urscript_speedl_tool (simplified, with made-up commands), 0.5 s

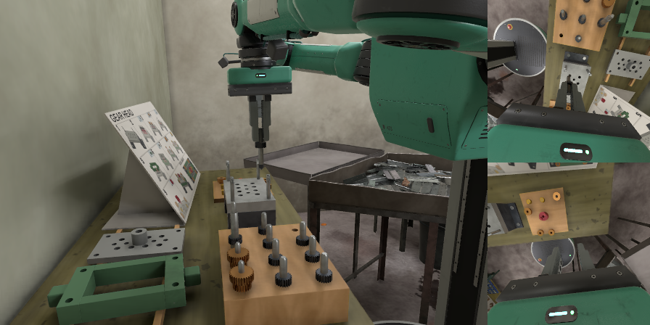R 34 93 964, -1 100 -1, -17 1 99, 36. L 28 100 613, 0 100 -1, -99 0 -11, 8. Camera 1141, -1 24 97, 100 4 0

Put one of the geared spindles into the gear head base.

right: speedl(in_tool([0.000, 0.000, 0.000, 0.00, 0.00, 0.00]), a=5)
right: rq_move(172)
left: speedl(in_tool([-0.031, 0.014, 0.080, 0.01, 0.00, 0.00]), a=5)
left: rq_move(254)
